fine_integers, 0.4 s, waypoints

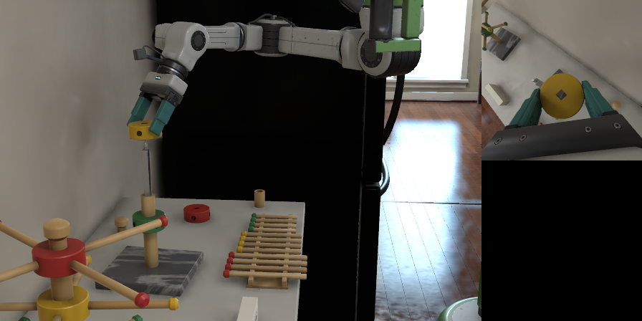R 882 -48 324, 51 33 -80, 51 -86 -3, 71. Base. Camera 1017 1441 671, -22 -93 -28, -97 23 -1
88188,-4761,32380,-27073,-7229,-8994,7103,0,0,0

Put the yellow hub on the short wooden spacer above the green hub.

88820,1293,33864,-27286,-7446,-9152,6140,-15,4,4
